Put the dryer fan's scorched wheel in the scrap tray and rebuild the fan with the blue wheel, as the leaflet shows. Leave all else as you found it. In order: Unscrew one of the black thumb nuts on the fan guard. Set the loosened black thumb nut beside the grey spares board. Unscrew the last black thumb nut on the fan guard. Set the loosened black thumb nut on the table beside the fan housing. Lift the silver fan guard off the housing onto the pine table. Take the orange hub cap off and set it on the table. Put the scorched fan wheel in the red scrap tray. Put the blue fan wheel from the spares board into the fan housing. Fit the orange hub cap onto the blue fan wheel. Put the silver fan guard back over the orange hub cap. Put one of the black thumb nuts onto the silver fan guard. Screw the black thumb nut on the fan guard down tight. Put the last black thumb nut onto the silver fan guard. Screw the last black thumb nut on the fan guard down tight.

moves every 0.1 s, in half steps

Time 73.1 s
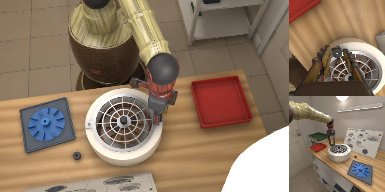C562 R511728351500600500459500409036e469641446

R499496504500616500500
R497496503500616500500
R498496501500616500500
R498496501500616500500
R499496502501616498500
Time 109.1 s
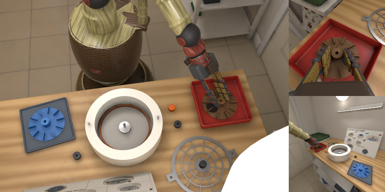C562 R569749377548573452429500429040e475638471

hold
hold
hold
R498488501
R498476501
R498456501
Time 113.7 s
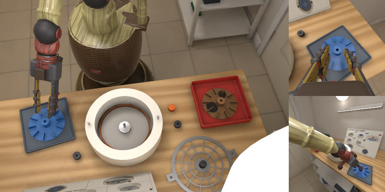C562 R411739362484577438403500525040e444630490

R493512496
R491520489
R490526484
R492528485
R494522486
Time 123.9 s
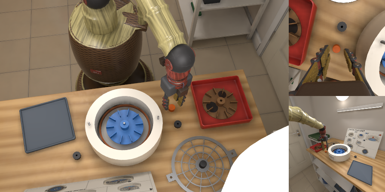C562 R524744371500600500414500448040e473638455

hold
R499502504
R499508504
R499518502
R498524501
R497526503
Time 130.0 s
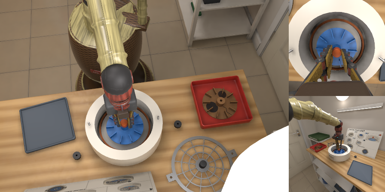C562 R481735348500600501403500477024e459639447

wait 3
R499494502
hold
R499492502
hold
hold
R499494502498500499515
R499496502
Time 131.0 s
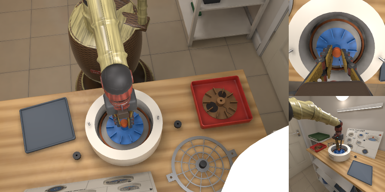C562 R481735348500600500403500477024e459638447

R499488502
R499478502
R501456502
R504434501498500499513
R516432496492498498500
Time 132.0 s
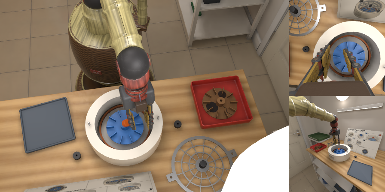C562 R498724342506598481405500469037e462636453

R601508464464486487500
R601510464463486485500
R603508463463486483500
R603510464463486483500
R601510464465488483500
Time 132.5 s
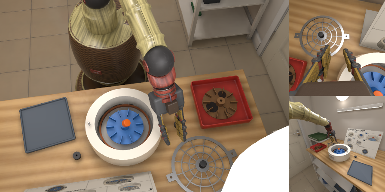C562 R525727331521586454409500458037e467638454

R596514467467490484500
R578522471473490486500
R556532481479492487500
R530542490486496492500
R513548500
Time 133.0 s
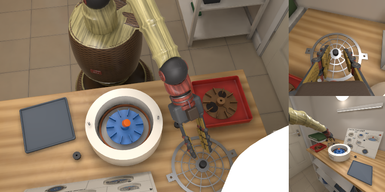C562 R543734324533572439412500452037e473643450

R501540502
R499526502
hold
R499500504
hold
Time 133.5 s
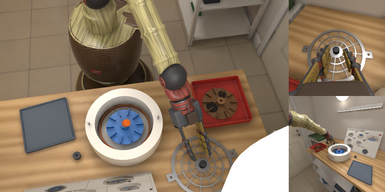C562 R544741324534572439413500451037e475645448

hold
R501502498
R504508493
R508518488
R511522485
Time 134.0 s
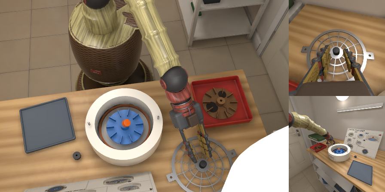C562 R545743322534572439413500451037e476646446

R511524485
R508520486
R505516491498498499500
R502508494498496501475
R501500498500498500500
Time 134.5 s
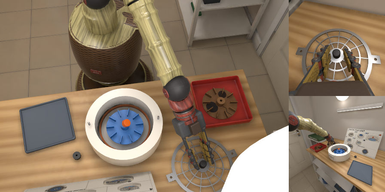C562 R547749318534572439413499450037e478650442

R500496500501502498500
hold
hold
hold
hold
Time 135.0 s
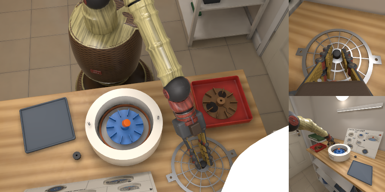C562 R547749318534572439413500451023e479650441

hold
hold
hold
hold
R497494503
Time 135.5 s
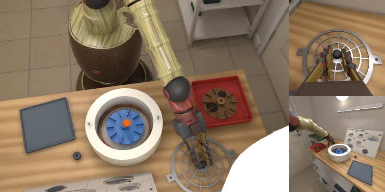C562 R547749318534572439413500451022e479650441

hold
hold
hold
R499482502
R499466502
R499442502
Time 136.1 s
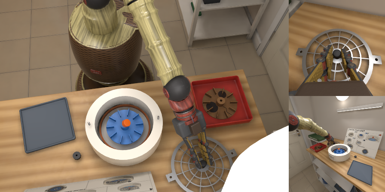C562 R547747318534571439413500451022e478649442

R499424504
R499410502
R497408503
R490412505
R480422511500502500500
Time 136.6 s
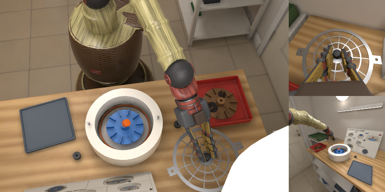C562 R547726319534572439413500451022e475643448

R456438522500504500500
R433456534500506500500
R411474544500508500500
R399482549500510500500
R395486550500510500500
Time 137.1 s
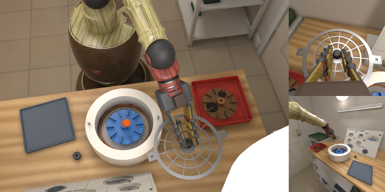C562 R529717327531571437410500456022e464635461

R394488551502510501500
R394490551502512501500
R394488551501512502500
R394490551501514502500
R395490550502514501500
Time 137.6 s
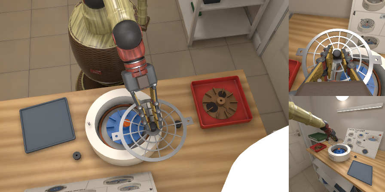C562 R502714340525571434406500465022e453630479

R397492548500514500500
R405496544499514502500
R426512536501512502500
R449524524502508501500
R473528513
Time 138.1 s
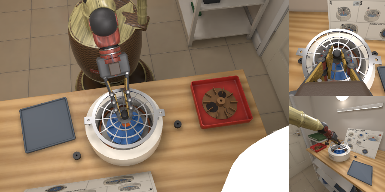C562 R482717350518571432403500475022e448628491

R488520507500502500500
R496510505
R499500504
hold
hold
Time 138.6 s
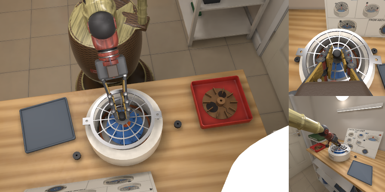C562 R480720350517572432403500475022e448629491

hold
R501498502
R503502503
R503504503
R501506502
R499506502
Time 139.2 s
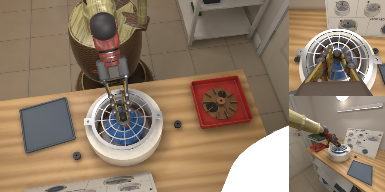C562 R481721350517572432403500475022e448629490

R499508504
R497508503
R497508503
R499508502
R499508502
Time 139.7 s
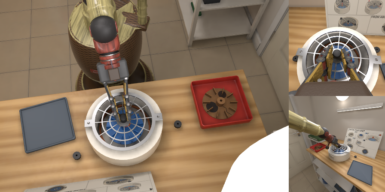C562 R481725350517572432403500475022e449629489

R499506504
R497506503
R497506503
R497508503
R499496502
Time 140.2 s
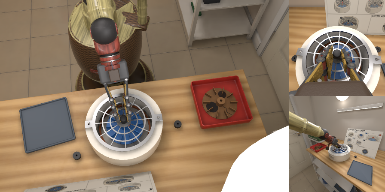C562 R481726350518571432403500475022e449630488

hold
hold
hold
hold
hold
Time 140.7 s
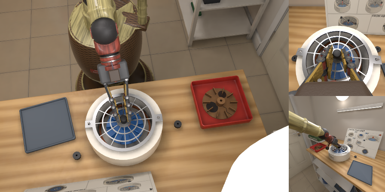C562 R481726350517571432403500475022e449630488

R497492503
R497488503
R499476504
R499468502
R499466502
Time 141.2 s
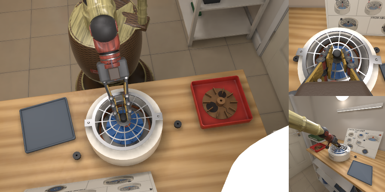C562 R481723350517572432403500475022e448629490

R498472501
R498476501
R499482504
hold
hold
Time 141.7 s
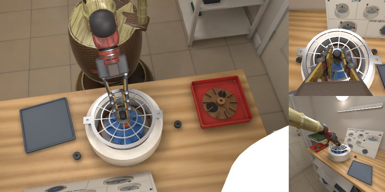C562 R481718350517572432403500476022e448628491

hold
R498496501
hold
R498498501
R499500504
R499504504500502500500
R499504502
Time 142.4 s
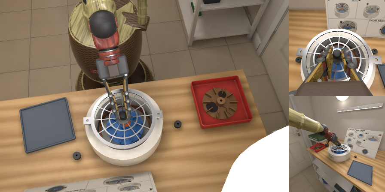C562 R481719350517572432403500476022e448629491

R498506501
R498506501
R497506503
R499506504
R499506504
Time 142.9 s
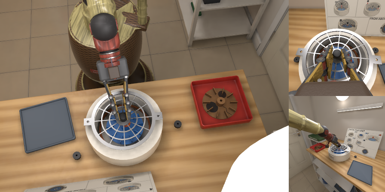C562 R481722350517572432403500476022e448629490

R499506504
R498506501
R498508501
R499508504
R499508504
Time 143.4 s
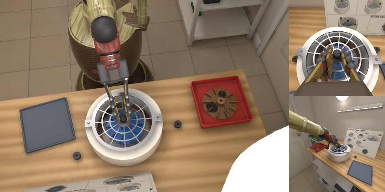C562 R481725350517572432403500476022e449629489

R499506504
R498506501
R498506501
R499508504
R499496504
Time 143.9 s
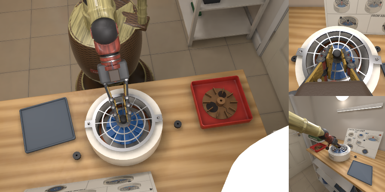C562 R481726350517571432403500476022e449630488

hold
hold
hold
hold
hold
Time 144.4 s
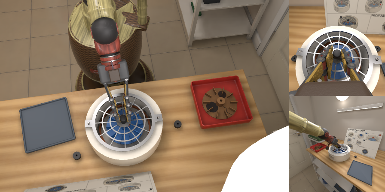C562 R481726350517572432403500476022e449629488

R499492502
R498486501
R498476501
R497470503
R499468504
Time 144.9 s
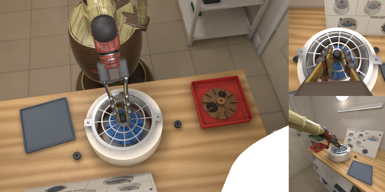C562 R481723350517572432403500476022e448629490

R499470502
R499476502
R499482502
hold
hold
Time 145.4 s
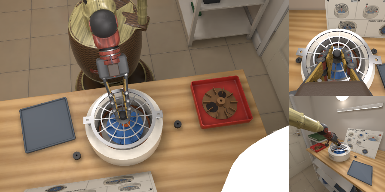C562 R481718350517572432403500476022e448628491

hold
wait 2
R497498503
R497500503
R499504502
R499504502
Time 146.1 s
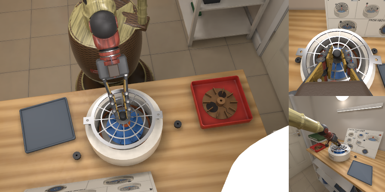C562 R481720350517572432403500476022e448629491

R499506504
R497506503
R497506503
R499506504
R499506504
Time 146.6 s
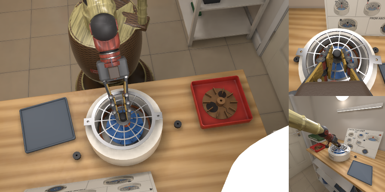C562 R481722350517572432403500476022e448629490

R499506502
R498506501
R499508502
R499508504
R499508504
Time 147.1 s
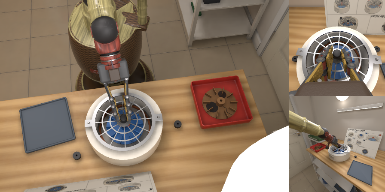C562 R481725350517572432403500476022e449629489

R497506503
R497506503
R499506504
R499496502500500500500
hold
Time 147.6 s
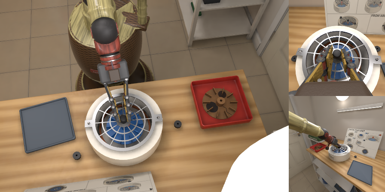C562 R481726350517571432403500476022e449629488

hold
hold
hold
hold
R499496504
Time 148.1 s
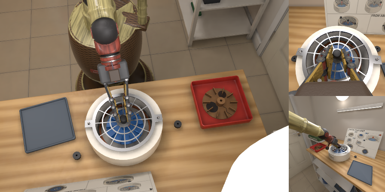C562 R481726350517571432403500476022e449629488

R499492504500498500500
R497486503
R498476501
R499470502
R499468504
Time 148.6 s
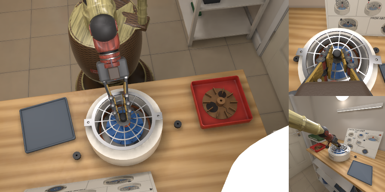C562 R481722350517572432403500475022e448629490

R499470504
R498476501
R498484501
hold
R499494502
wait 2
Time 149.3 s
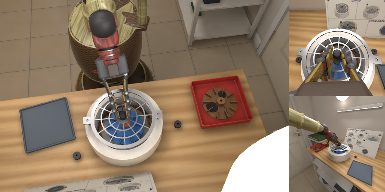C562 R481718350517572432403500475022e448628491

R504490499
R514486496500498500500
R538484484500494500500
R561486473500490500500
R583492461498488499500
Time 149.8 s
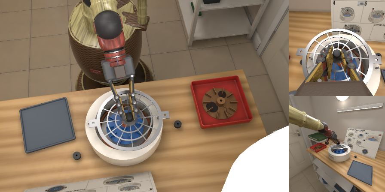C562 R488716347519572433404500472022e450629487

R597498456498486499500
R604500454499486498500
R606498455499486498500
R604500454499486498500
R604500454498488499500
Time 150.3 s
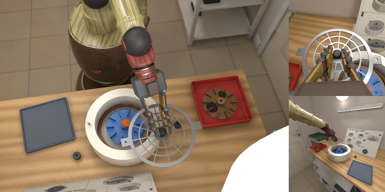C562 R515717334527572436408500461022e459632469

R604500452498488499500
R604500454497488497500
R599504457497488497500
R589508460499490498500
R570522469
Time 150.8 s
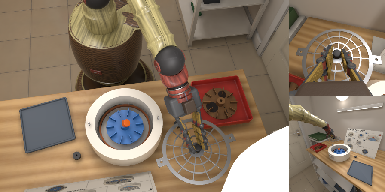C562 R541719321533572439412500453022e471640453

R546540480499496498500
R521558492
R504568499
R497576503
R497576503
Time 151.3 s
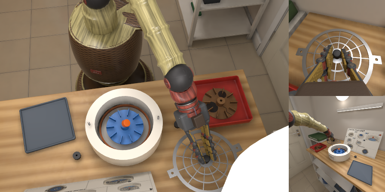C562 R547735318534571439413500451022e476646445

R497570503
R497558503
R496538505
R497518503
hold
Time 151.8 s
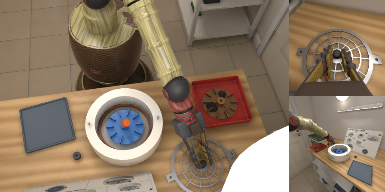C562 R547749318534571439413500451022e478650442

hold
R499498502500500500500
hold
hold
R499500502500500500513
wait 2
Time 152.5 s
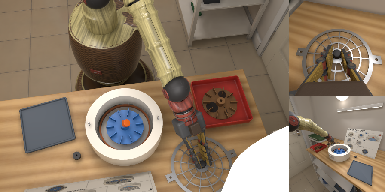C562 R547749318534571439413500451023e479651441

hold
hold
hold
R499496504
R497490503
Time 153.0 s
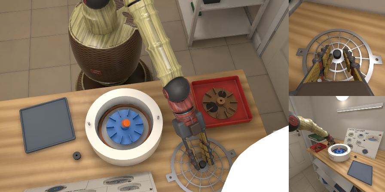C562 R547749318534571439413500451034e479651441

R497478503
R498458501
R498440501
R492434506503502503500
R484436510506504508506
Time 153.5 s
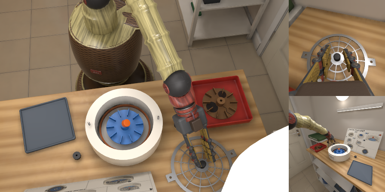C562 R547740318533572439413500451035e477647445

R464446521512506516500
R443454529520510525500
R422462537527516533500
R407468543530520538500
R402474547533522542500
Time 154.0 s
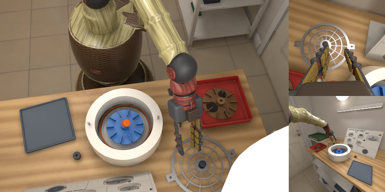C562 R531729326509587452409487460041e475642448

R401472549535522542500
R401472549535524542500
R401474549535524542500
R401472549537524543500
R402474547537524543500
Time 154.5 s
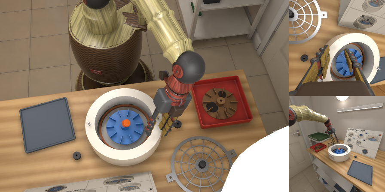C562 R506722338470594482411466470041e477644442

R411482544534522538500
R425494540528520532500
R447514530520514523500
R469528520512510514500
R486532510
